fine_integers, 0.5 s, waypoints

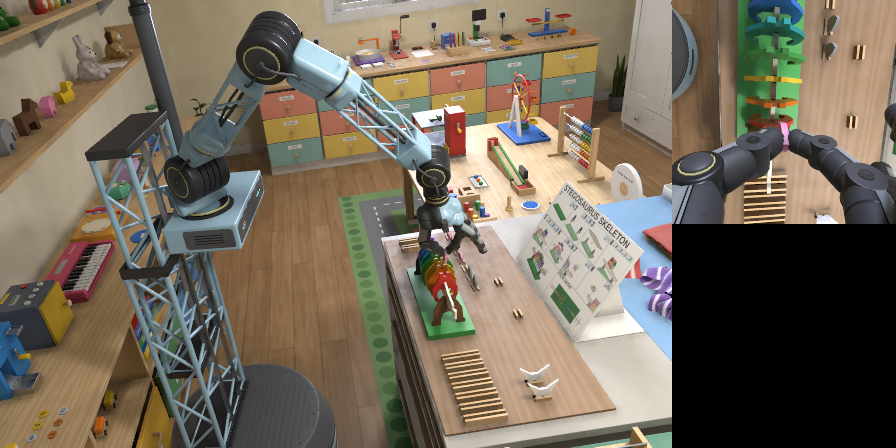R 716 -89 254, 9 22 -97, 98 14 12, 0, tips 0 -11 175, 30 96 176, 0 11 177, -30 95 176. Camera 611 -1371 1071, -12 87 -48, 99 7 -12
71610,-8936,25384,-19818,-23083,-3518,0,0,-1110,17479,3034,9566,17628,0,1086,17720,-3034,9522,17590

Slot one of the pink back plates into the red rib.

71466,-9809,23192,-19812,-23073,-3507,0,0,1662,15895,3034,9550,17638,0,-3071,14927,-3034,9488,17605
